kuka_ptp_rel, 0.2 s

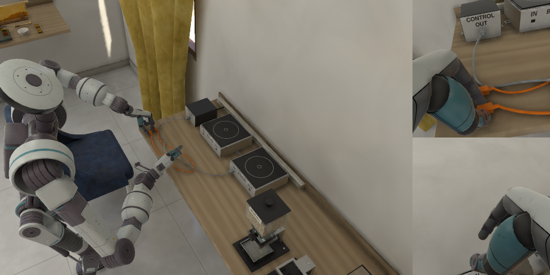R joints 43 29 -68 105 -89 -59 154, 655 65 116, 81 59 -5, 40 -48 78, 16, tips 22 33 153, 23 83 155, 8 54 93. L joints 19 79 -28 125 28 -43 89, 559 368 21, 14 -35 -93, -94 -34 -1, 0, tips 21 -43 153, 24 -72 155, 9 -54 86. Torso joints 507. Base. Camera 328 -1290 1561, 24 67 -70, 94 -34 0

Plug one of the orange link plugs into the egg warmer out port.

R: PTP_REL {A1 0.23, A2 0.47, A3 -0.68, A4 0.44, A5 -1.05, A6 0.81, A7 -0.20}
L: PTP_REL {A1 5.24, A2 -0.38, A3 -1.47, A4 -0.06, A5 8.60, A6 -2.64, A7 -8.61}
L: SET_middle({middle_x 0.0, middle_y -0.2, middle_z -2.8})
